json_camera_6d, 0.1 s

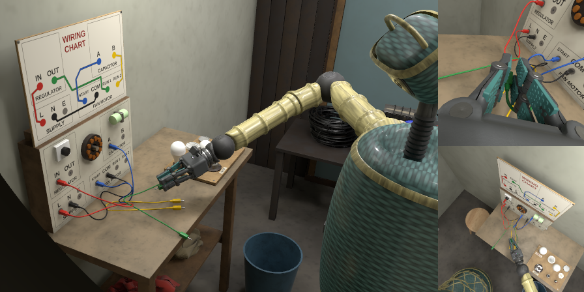R -178 117 1438, -82 49 -29, -52 -45 73, 11. Camera 907, 5 -88 -48
{"arm": {"position": [-0.178, 0.117, 1.438], "rotation": [-0.225, -0.750, -0.622, -0.519, -0.448, 0.728], "gripper": 0.011}}

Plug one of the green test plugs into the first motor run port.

{"arm": {"position": [-0.192, 0.097, 1.473], "rotation": [-0.256, -0.788, -0.560, -0.272, -0.498, 0.824], "gripper": 0.006}}
